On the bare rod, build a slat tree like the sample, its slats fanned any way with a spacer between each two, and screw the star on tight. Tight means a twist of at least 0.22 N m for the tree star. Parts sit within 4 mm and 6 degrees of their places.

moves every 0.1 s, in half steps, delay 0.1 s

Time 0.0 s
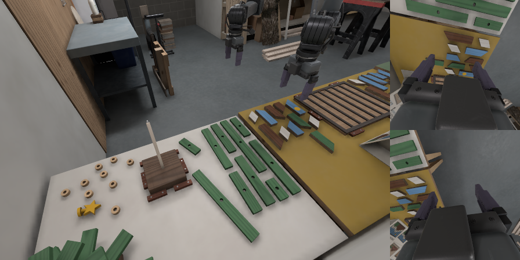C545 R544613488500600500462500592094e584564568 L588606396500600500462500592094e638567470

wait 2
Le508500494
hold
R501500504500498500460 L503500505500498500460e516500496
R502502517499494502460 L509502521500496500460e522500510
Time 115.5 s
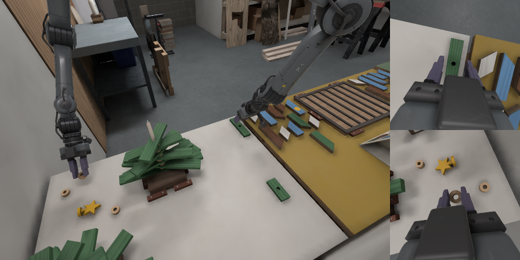C545 R374656343518572433404499473029e358552444 L549665426480586546592500539052e588535378

R564416507499476498500
R568418508499474498500
R570422508500474500500
R574424509500474500500
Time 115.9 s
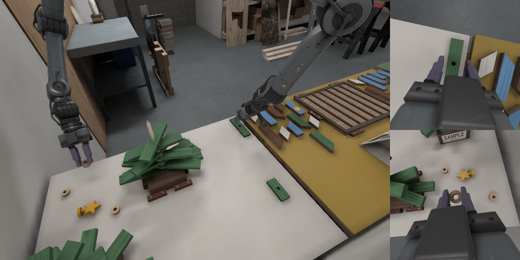C545 R389638345530572438410499456029e350545449 L549665426480586546592500539052e588535378

R577424508501472498500
R577426508501472498500
R575428507500472500500
R578428510500470500500
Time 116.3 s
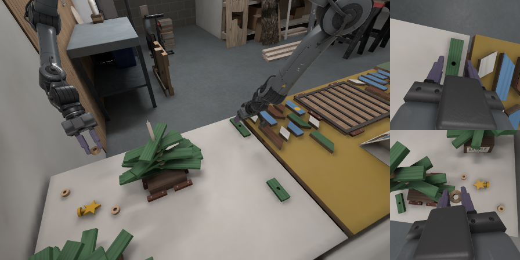C545 R406621347543572446421500438029e346541448 L549665426480586546592500539052e588535378

R578428510501470498500
R578430508501472498500
R580430509500474500500
R582432510500474500500
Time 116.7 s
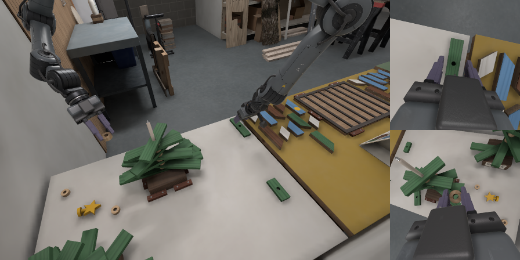C545 R423605349553572456436500423029e344542442 L549665426480586546592500539052e588535378

R582436510501476498500
R582440510501478498500
R582448511500480500500
R576466510500484500500
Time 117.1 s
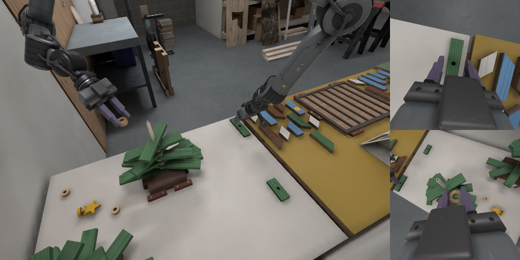C545 R442592351560572465450500413029e349547431 L549665426480586546592500539052e588535378

R570484508500486500500
R560504508500490500500
R546516506
R528518503501498498500
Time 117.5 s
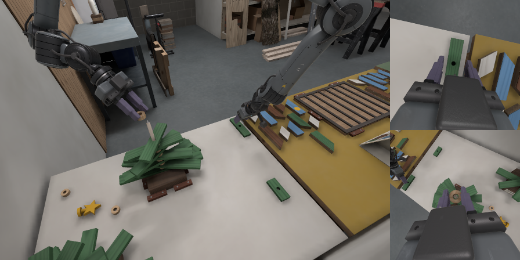C545 R455592353562572470457500410029e356553425 L549665425480586546592500539052e588535378

R512518501
R502510501500500500500
hold
hold
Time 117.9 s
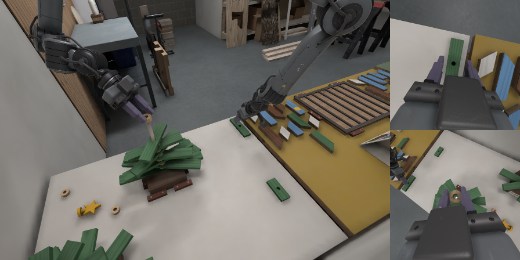C545 R456594353563572470457500410029e358554426 L549665426480586546592500539052e588535378

hold
R500502500
R498504499
R498506499
R500508500
R500510500
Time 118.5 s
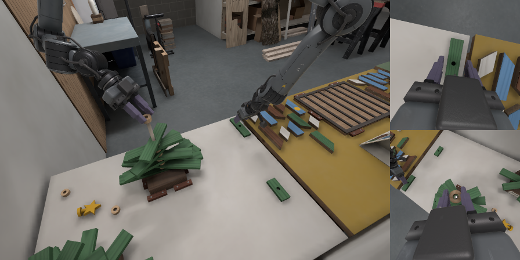C545 R456595353563572470457500410029e358554426 L549665426480586546592500539052e588535378

R500512500
R500512500
R500510500
R500510500
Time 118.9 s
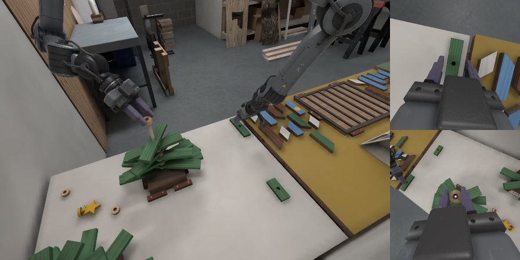C545 R456597353563572470457500410029e358554427 L549665426480586546592500539052e588535378

hold
hold
R500502500 L500502500
R500516500 L499508502506500502500
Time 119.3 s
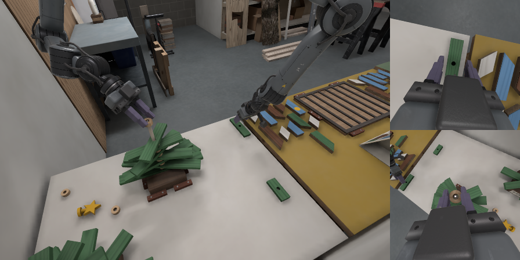C545 R456599353563572470457500410029e358555427 L549665426480586546592500539052e588535378

R500532500 L499516504511500505500
R500550500 L499522502517500507500
R500566500 L499524504523502508500
R498564499 L499522502520502510500
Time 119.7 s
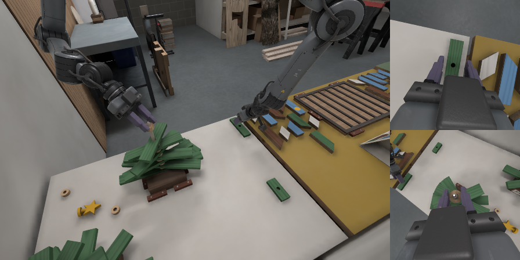C545 R456607353563572470457500410029e361556430 L549669426477581555592500539052e582541377

R498550499 L500520500517500507500
R500534500 L500518500512500503500
R500522500500500500517 L498520499507500504500
L500516500
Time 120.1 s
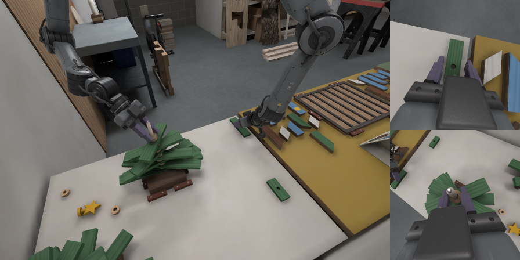C545 R456617353563572470457500410029e363557430 L549673426473573563592500539052e574548376

R500502500 L500512500500500500460
L501508498501500498460
L500506500501500498460
L500504500500500500460
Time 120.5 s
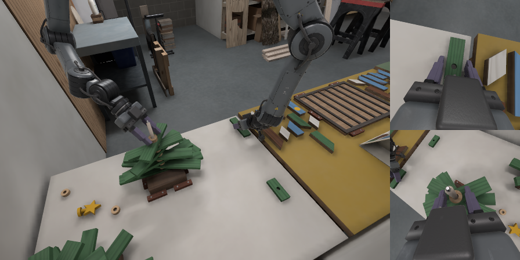C545 R456618353563572470457500410046e363557430 L549676426473572564592499539040e572550377

L500502500500500500490
L500502500498500499490
L500502500498500499490
hold
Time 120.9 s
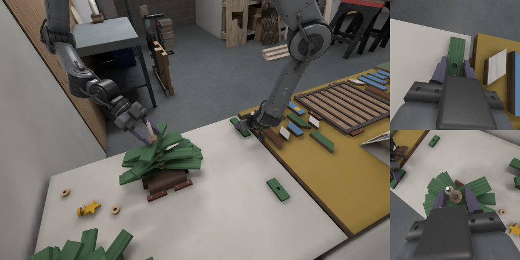C545 R456618353563572470457500410046e363557430 L549676426473572564592500539039e572550377

hold
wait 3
R486488505 L498490499
R470474513500502500500 L494472498
R445462520499504502500 L483448493500498500500
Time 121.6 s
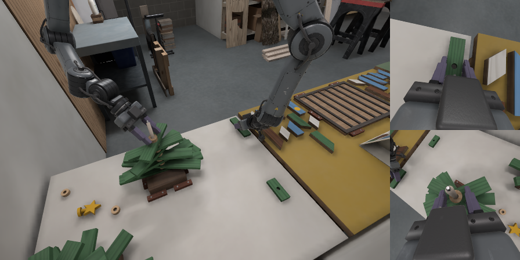C545 R454616354563572470457500410046e360555432 L549674426473572564592499539039e575547376

R423456525501508502500 L471428486502492501500e553444479
R404464520501516502500 L454416479501480502500e557436482
R396478518501526502500 L441414474501468502500
R395496513503532503500 L439422473499464502500
